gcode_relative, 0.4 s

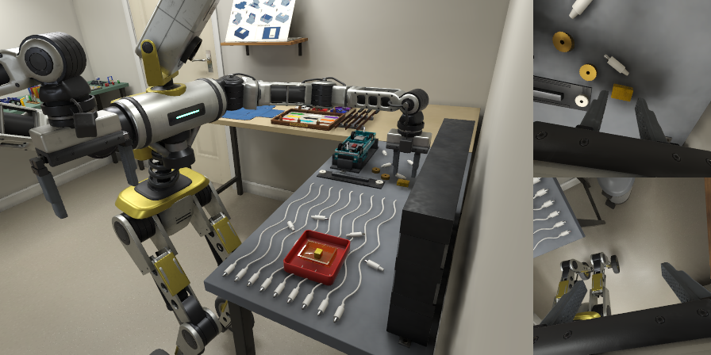R 296 -338 258, 0 0 -100, 0 -100 0, 110. L 544 419 46, 0 0 -100, 99 14 0, 41. Base. Camera 825 -531 510, -59 68 -45, 78 63 -7

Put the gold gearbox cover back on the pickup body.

T2 G91 G1 X0.2 Y-0.2 Z-22.6
